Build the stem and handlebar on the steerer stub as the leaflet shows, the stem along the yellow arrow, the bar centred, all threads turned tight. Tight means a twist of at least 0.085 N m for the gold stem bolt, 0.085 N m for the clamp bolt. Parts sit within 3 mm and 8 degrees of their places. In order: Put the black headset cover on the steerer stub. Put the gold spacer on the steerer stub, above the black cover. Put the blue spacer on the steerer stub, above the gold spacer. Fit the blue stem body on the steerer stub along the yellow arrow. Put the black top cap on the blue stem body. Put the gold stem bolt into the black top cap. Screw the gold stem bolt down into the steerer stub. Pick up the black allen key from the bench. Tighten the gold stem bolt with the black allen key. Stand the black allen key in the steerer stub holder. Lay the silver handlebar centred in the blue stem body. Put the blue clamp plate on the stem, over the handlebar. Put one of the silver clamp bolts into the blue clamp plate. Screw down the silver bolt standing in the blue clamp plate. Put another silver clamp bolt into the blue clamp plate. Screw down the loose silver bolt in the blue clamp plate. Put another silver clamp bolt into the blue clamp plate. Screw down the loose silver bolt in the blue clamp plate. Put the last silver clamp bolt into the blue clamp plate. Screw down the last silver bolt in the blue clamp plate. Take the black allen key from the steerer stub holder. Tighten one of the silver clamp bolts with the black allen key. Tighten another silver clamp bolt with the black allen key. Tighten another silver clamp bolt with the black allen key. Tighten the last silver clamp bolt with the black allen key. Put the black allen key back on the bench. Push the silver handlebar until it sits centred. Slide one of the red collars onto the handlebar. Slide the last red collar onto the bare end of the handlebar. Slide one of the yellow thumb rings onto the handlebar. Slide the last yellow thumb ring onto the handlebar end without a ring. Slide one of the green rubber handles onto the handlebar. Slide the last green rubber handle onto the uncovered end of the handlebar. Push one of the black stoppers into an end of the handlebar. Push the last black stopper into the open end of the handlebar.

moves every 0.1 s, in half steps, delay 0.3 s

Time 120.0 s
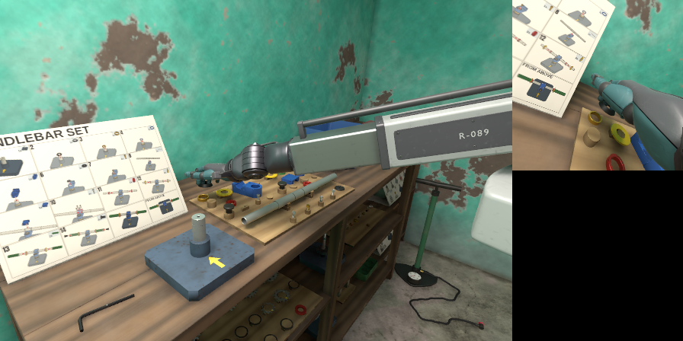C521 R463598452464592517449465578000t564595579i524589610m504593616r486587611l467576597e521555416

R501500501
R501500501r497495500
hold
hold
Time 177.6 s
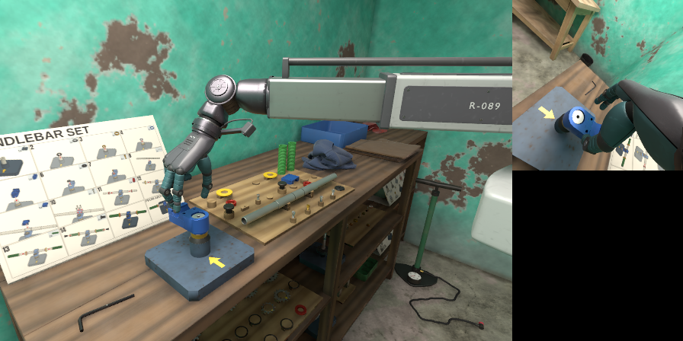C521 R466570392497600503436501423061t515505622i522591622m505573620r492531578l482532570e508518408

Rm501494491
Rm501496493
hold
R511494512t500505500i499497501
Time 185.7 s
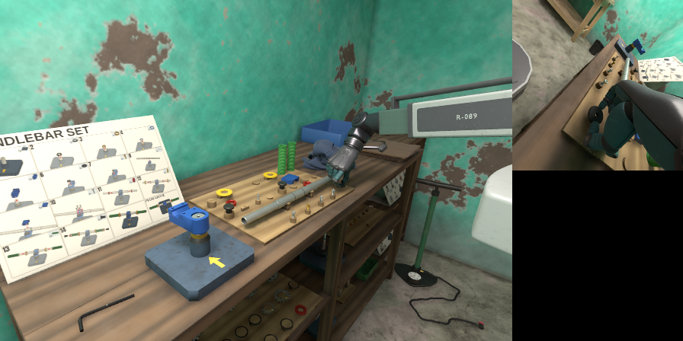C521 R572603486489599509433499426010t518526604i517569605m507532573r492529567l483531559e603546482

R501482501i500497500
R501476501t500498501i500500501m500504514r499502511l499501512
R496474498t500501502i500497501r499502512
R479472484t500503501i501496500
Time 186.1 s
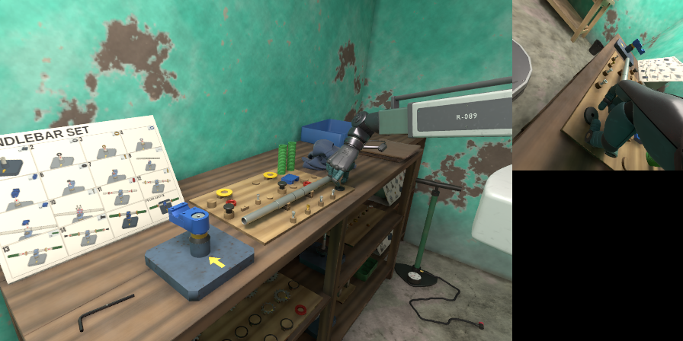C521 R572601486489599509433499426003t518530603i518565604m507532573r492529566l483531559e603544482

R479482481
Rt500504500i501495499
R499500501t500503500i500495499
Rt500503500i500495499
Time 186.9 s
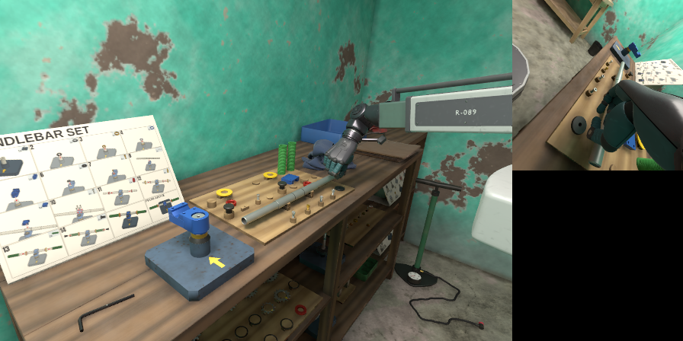C521 R569595483489599509433499426000t518536604i519556603m507536587r491531578l482532570e600539480

Rt500492501i498512502
Rt500491500i498512502
Rt499490501i498511501
Rt498490502i498511500
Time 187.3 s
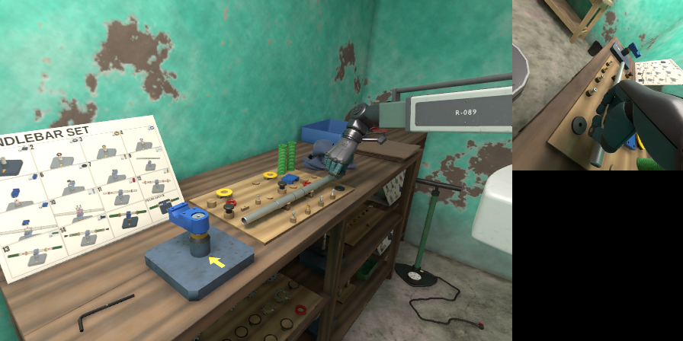C521 R569595483489599509433499426000t518536604i519559604m507536587r491531578l482532570e600539480

Rt499490502i499509499
Ri499506500
hold
hold
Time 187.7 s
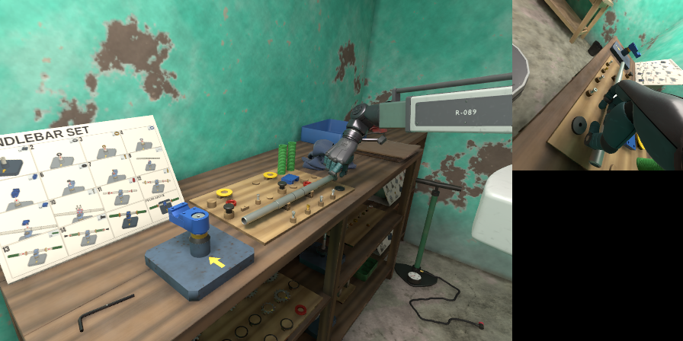C521 R569595483489599509433499426016t516523606i517574605m507536587r491531578l482532570e600539480

hold
R504508504499492499500
R511518506497484497500
R515524510496478496500
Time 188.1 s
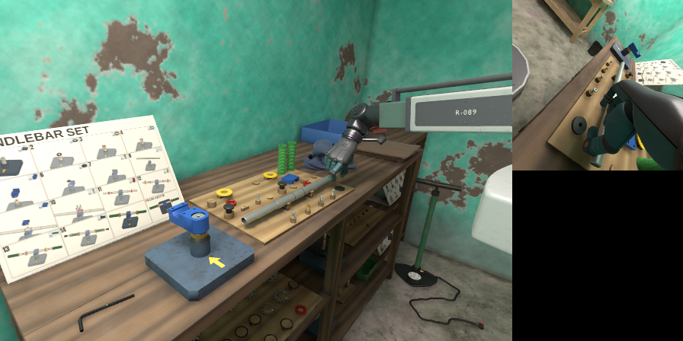C521 R569595483489599509433499426023t517519606i516578606m507536587r491531578l482532570e600539480

R515524510496478496500
R510516507496484496500
R504506504
hold
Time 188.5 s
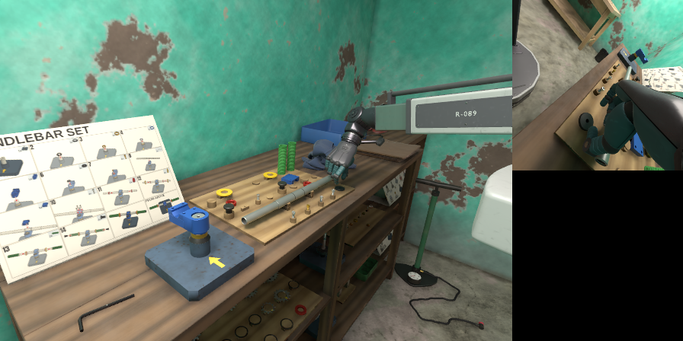C521 R572600485490599505445499417023t517519606i516578606m507536587r491531578l482532570e599543485

hold
R499512501
R499524501501500499500
R497526503
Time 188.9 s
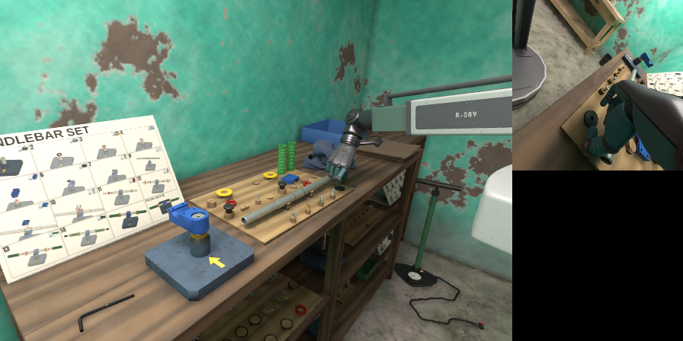C521 R573601485491600504447498415023t517519606i516578606m507536587r491531578l482532570e598544487

R497524503
R499514501
hold
Rt500503499i500496500
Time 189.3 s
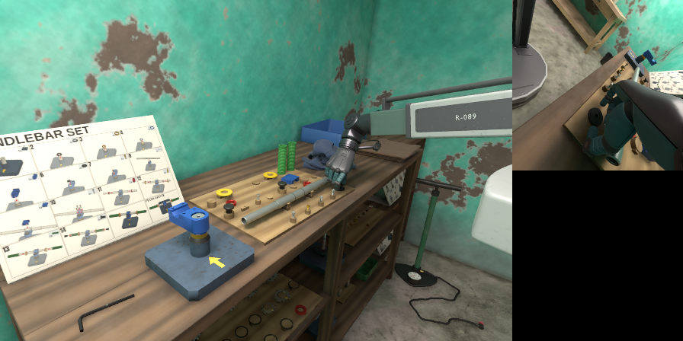C521 R572605485492600504447499415023t517519606i516578606m507536587r491531578l482532570e598547486

Rt501504498i501495500
R501504501t501504498
Rt501504499i501495500
Rt500505499i500496500
Ri500496501
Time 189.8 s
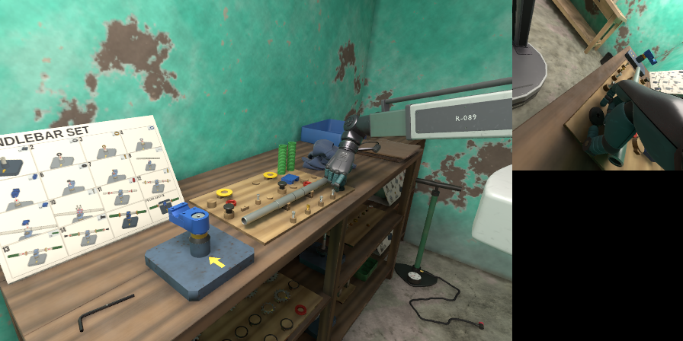C521 R572606485492600504447499415019t517521605i517575605m507536587r491531578l482532570e597549487

Rt500503500i500496501
Rt500501500i500496500
Rt500499500i500498500m500500499r500500499
Rt500501499i501496498m500499496r500499496l501500497
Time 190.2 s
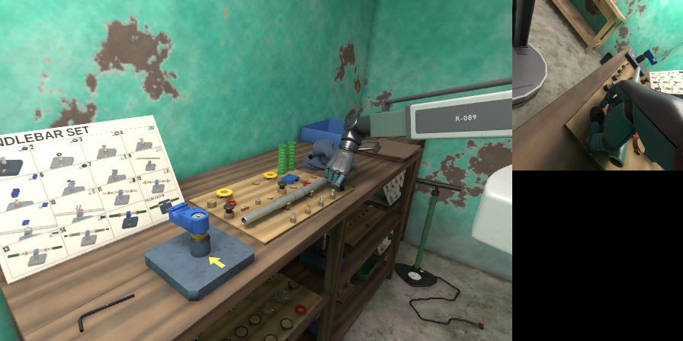C521 R572606485492600504447499415013t517526604i517572605m507536587r491531578l482532570e598549487

Rt500502499m500498496l502499496
Rt500504499i500496499m500498496r500499496
Rm500498496r500499496l502500496
Rm500498496r500499496l501499496
Rm500499496r500499496
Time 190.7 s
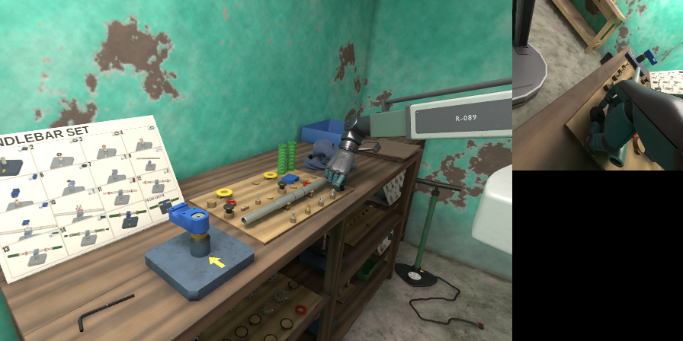C521 R572606485492600504447499415012t517526604i517571604m507535584r492530575l482531567e598549487

R500500503m500499496r500499496l501500497
R500494503t501503499m500499496r500499496
R500486503
R499482501m500500497r500500496l500501498
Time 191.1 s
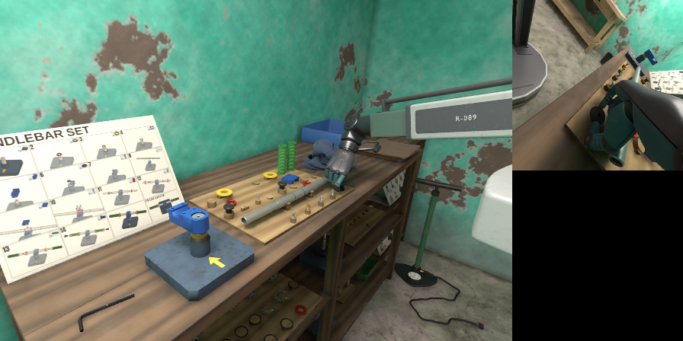C521 R572606485492600504447499415011t517526604i517571604m507533579r492529571l483530563e598549487

R500488500t500502499i500498500m500501499r500500498l500501500
Rm500501501r500501499l500500502
Rm500501502l500500503
R500500503m500501503r500501501l500500503
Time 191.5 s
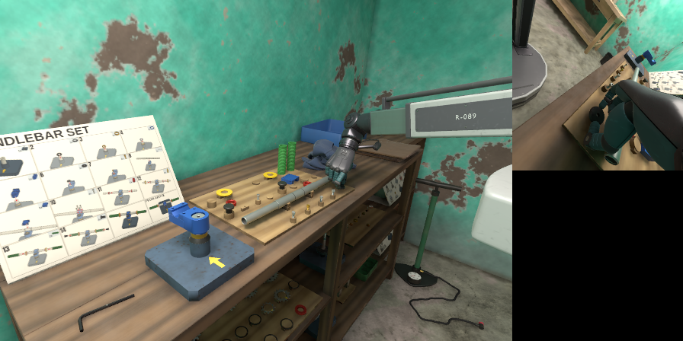C521 R572603485492600504447499415010t518526604i517570605m507532575r492529568l483531560e597546486

hold
R500494500
R500486500
R500480503
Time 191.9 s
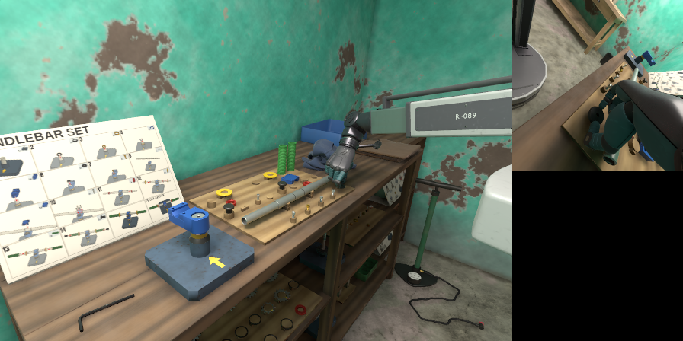C521 R572603485492600504447499415011t518526604i517570605m507533577r492530569l483531562e598546487

R500478503
R501482501
R500492500
hold
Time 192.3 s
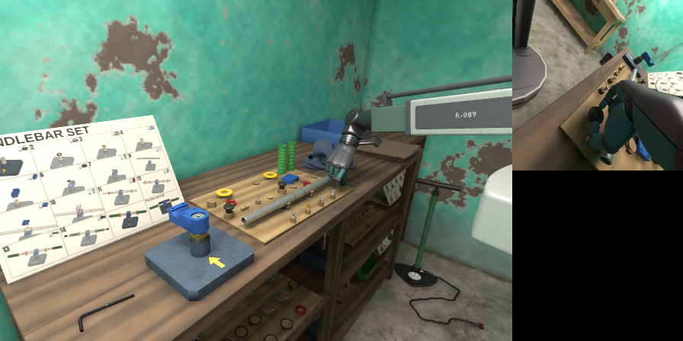C521 R572600485492600504447499415011t518526604i517570605m507534578r492530570l483531562e598543486

hold
Rt500503500i500497499l501500501
hold
R497498500i500497499m500500499
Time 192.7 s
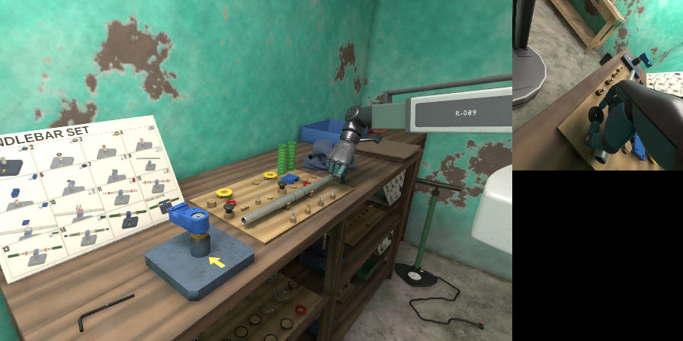C521 R572598485492600504447499415011t518526604i517570605m507534578r492530570l483531562e598542486

R485492487t500502499i500497499r500500498l501500500
R468484472500502500500t500501501i500498501m499503509r499501508l499501508
R446482452501506501500t500503501i500496501
R430482434503508500500t500503501i500496500
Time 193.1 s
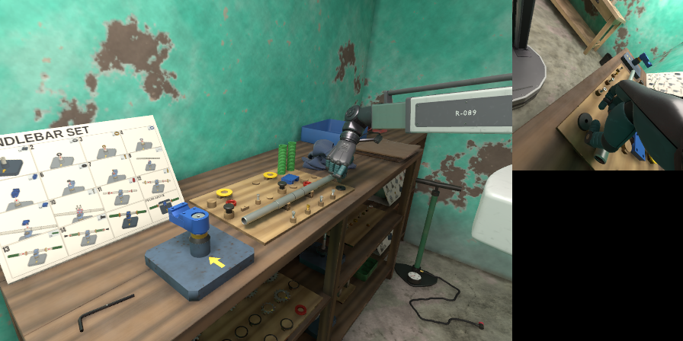C521 R571598484492600504447499415007t518529604i518567604m507534577r492530570l483531562e596541485

R436484440501506499500t500503500i501495499m500501503l500501503
R466490469t500503500i501495499
Ri501495499
Rt500503500i500495499
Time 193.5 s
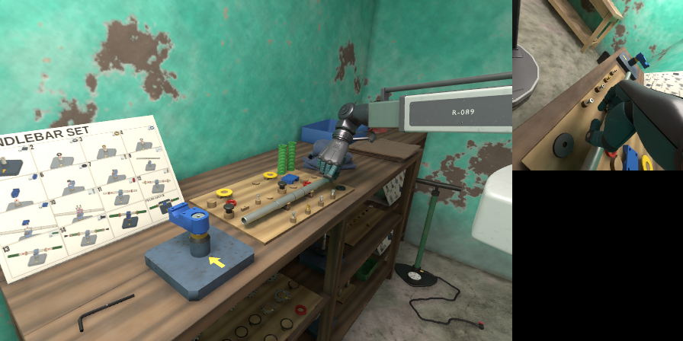C521 R559594473493600506444501417003t517532604i518563605m506536586r491531578l482532570e587537473

R501500501500500500500t500503500i500495499
Rt500503500i501496499
Rt500503500i501496499
R500496503t500503499
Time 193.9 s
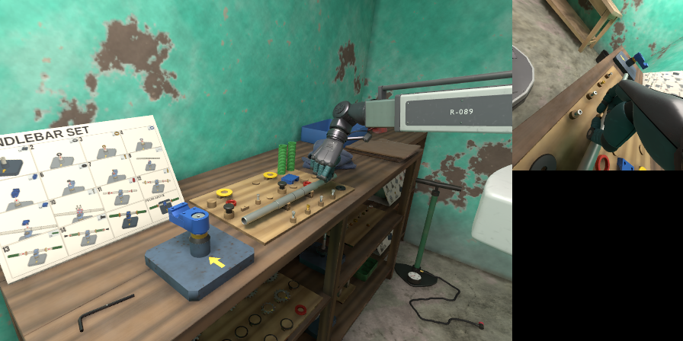C521 R557593471493600506443501418000t517535604i519558604m506536587r491531578l482532570e586537472

R500480503t500503500
R501466501t500503500
R500476500t500503500
Rt500503500
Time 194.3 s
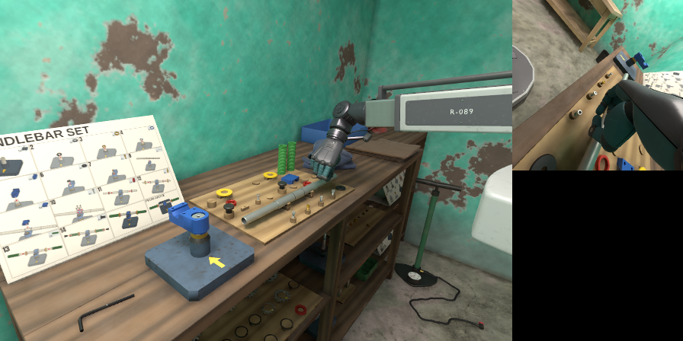C521 R557592471493600506443501418000t517539604i520553603m506536587r491531578l482532570e586535472

R500500503t500503499
Rt500499499i500498499
Rt501500498m500500499r500500498l501500500
Rt501495503i499503506m500502503
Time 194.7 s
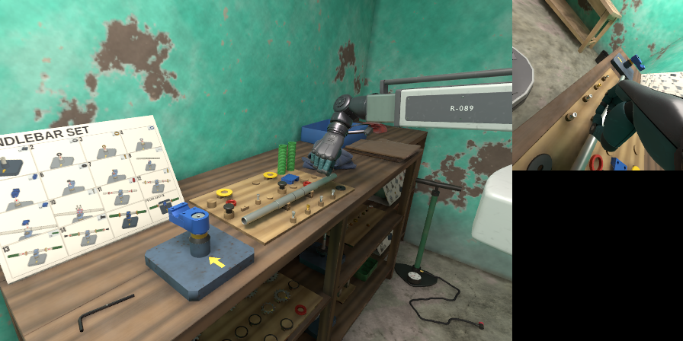C521 R557588470493600506443501418000t517541605i520553603m506536587r491531578l482532570e586533472

Rt500484512i498521516m499512520r500500499
Rt497467518i500539518m498539535
Rt498458514i502544510m499557532
Rt499466506i504528501m501548517l500501501
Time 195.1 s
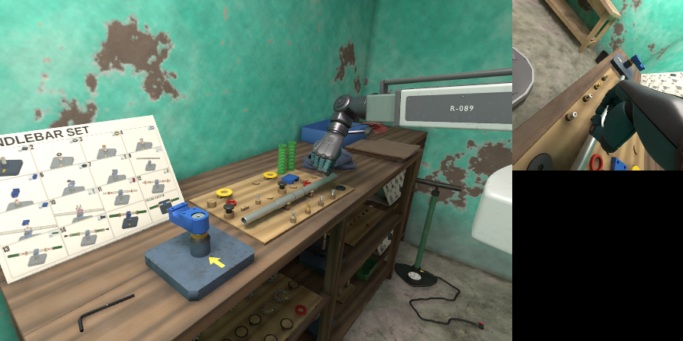C521 R557588470493600506443501418000t518538606i519555606m506537588r491531578l482532570e586533472

Rt501480500i505515497m501528503
Rt501491499m501517499
hold
R505502506499502499500t498502500i500500501m500497500
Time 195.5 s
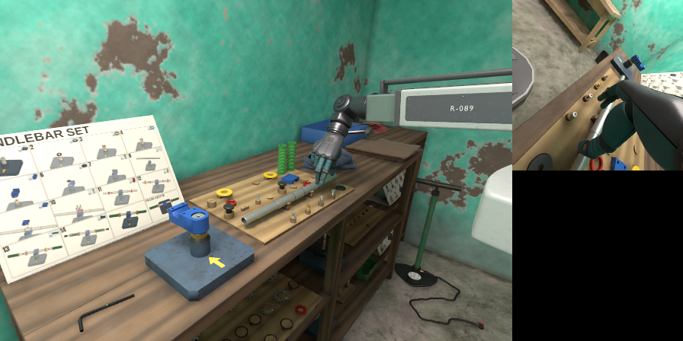C521 R557588470493600506443501418089t516493622i522600620m506595624r491531578l482532570e586533472

R525506523497508497500t498507500i500496502m500489500
R544510544493516496500t499510500i500493503
R562514560490524495500t500511500i500491503m501491500
R570518566490526493500t500511500i500490502m500491500
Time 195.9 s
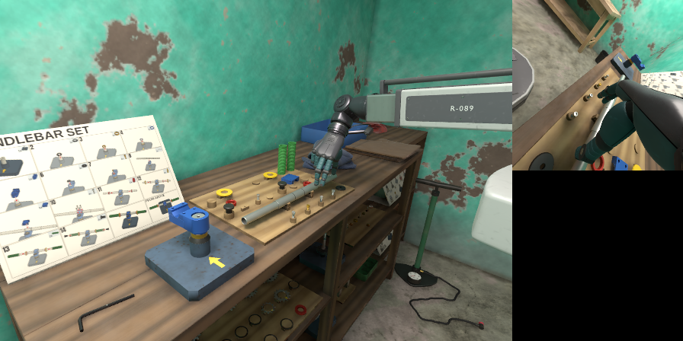C521 R559588472494600506441501419091t515493622i524602620m506597623r491531578l482532570e588533473

R553526551493518493500t500511500i500489502m500489500
R530532529496510496500t500510500i500489501m500489500
R512522513t500508500i500489501m500495500
R504506504501502499500t500506500i500496500m500496500
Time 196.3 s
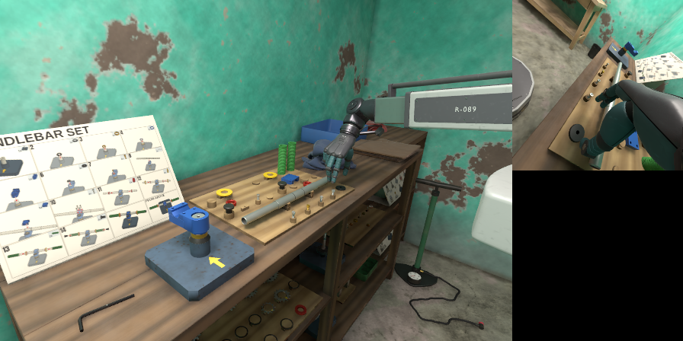C521 R572593484499600499428498430066t515507622i524590623m506585623r491531578l482532570e599538485

Rt500505500i500498500
Rt500499500
R499500501t499500500i500498500
Rt500502500
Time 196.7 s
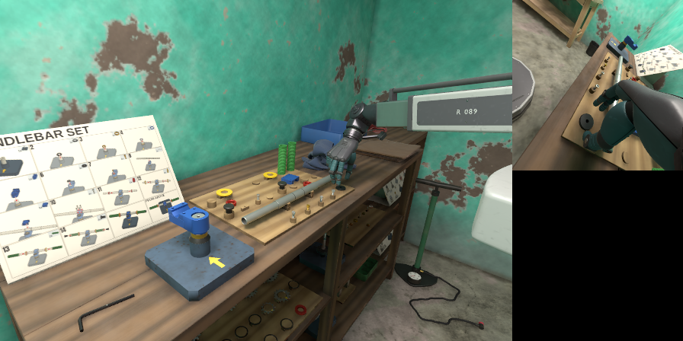C521 R574595486500600499427499432049t515515622i524581623m506578623r491531578l482532570e601540486

hold
Ri500499500
hold
hold
Rt500499500i500503500
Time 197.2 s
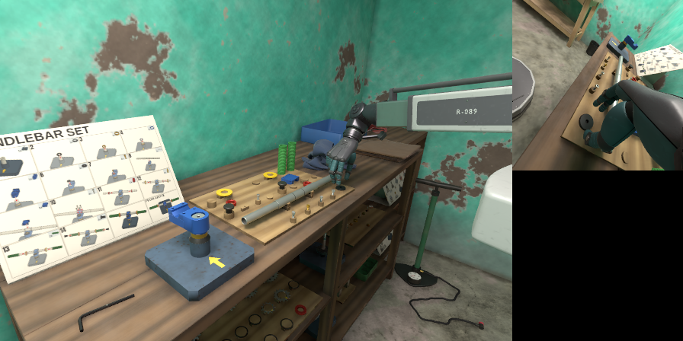C521 R574595486500600499427499432046t515518622i524579623m506578623r491531578l482532570e601540486

Rt500504499i500501500m500497499r500500498l501500499
Rt500499500i500501500m500500499r500500501l501500501
Rt500499500i500499500r500500501
Rt500498500m500501500r500500501l500500501
R501504501i500499500r500500499
R501514501
R499524501
R499530501t500502500i500503500
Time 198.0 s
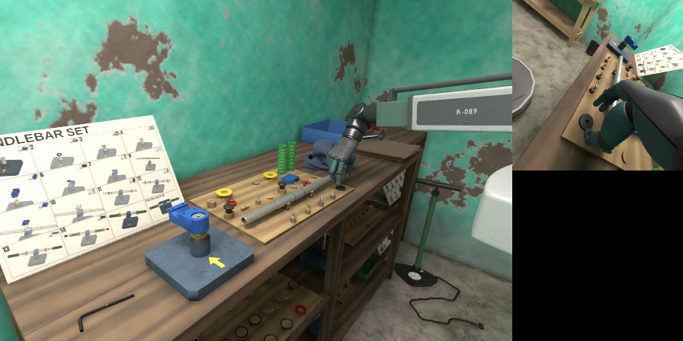C521 R574596486500600499427499432046t515517622i524580623m506577622r491531579l482532570e601540486

R501528501t500506499i500501500m500497500r500499496l501500498
R501514501m500498500l502499496
Rr500499496
Ri500499500r500499496l501499496
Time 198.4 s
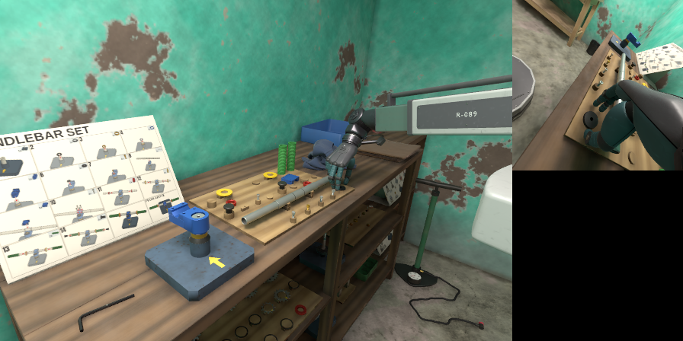C521 R574602486500600499427499432045t515519622i524581623m506577623r491531578l482532570e601545486

Rm500499500r500499496
Rr500499496
Ri500499500r500500497
Rm500499500
Rr500500498
Rt500501500
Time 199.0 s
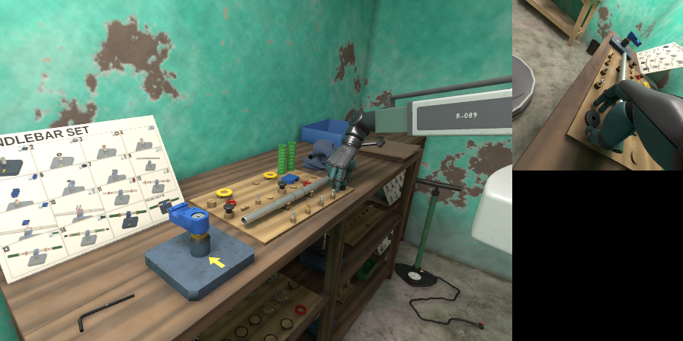C521 R574602486500600499427499432039t515523621i524580623m506574622r492530571l482531564e601545486

Ri500499500m500499500
hold
R500494503
R500486503
R500482500m500499500
R500482500
Rt500500501i500501500m500498501r499502507l500502507
Rt500502501i500499500m500496501
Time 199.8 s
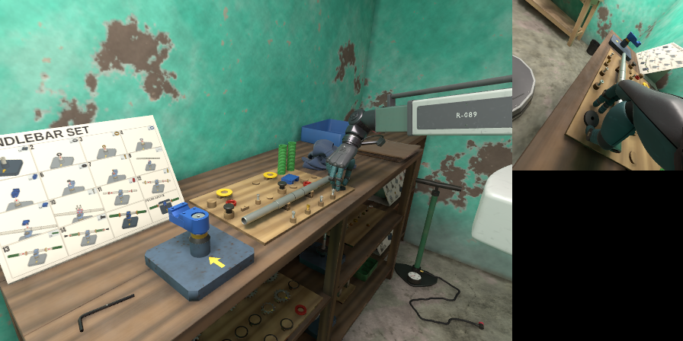C521 R574600486500600499427499432037t515524621i524579623m506573622r492530571l482531564e601543486

Rm500496500
Rt500503501i500499500m500494500r500500501
Rt499504500i500499500m500494500
Rt499504500
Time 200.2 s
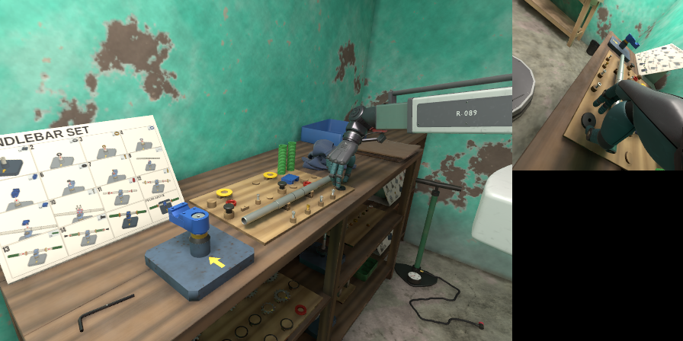C521 R574598486500600499427499432035t516525622i524579623m506570623r491532578l482532569e601542486

Rt500505500m500495500
Rt500504500i500496500m500494500
Rt500504500i500493500m500494500
Rt500504500i500492500m500494500
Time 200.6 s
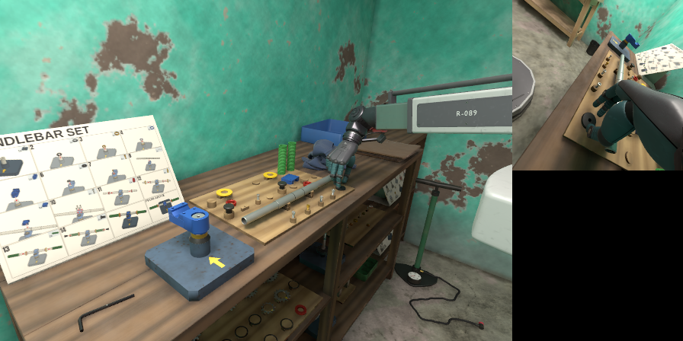C521 R574598486500600499427499432027t515529622i524578623m506564623r491532578l482532570e601542486

Rt500504500i500491500m500494500
Rt500504500i500492500m500494500
Rt500504500i500492499
Rt500504500i500492499
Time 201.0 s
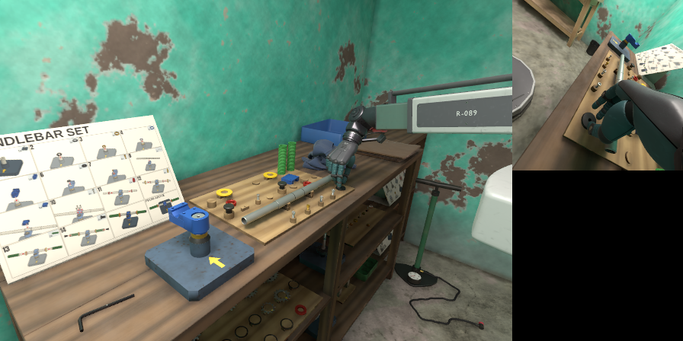C521 R574598486500600499427499432017t515533622i524572623m506558623r491531578l482532570e601542486

Rt500504500
Rt500502500m500501500
Rt500495500i500502501m500510500
Rt500490500i500506501m500513500
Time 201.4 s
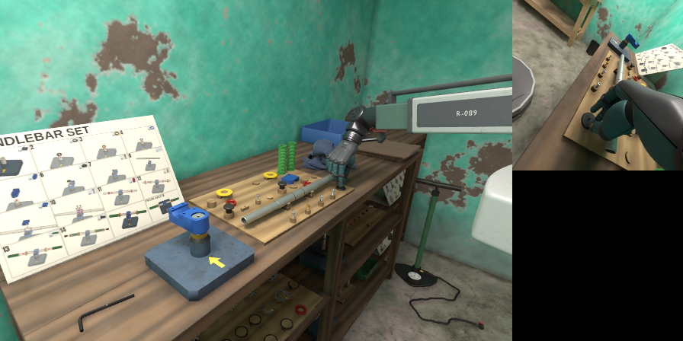C521 R574598486500600499427499432003t515538622i524560622m506552623r491531578l482532570e601542486

Rt500488500i500510501m500514500
Rt500488500i500513501m500512500
Rt500488500i500513500m500512500
Rt500491500i500510500m500509500
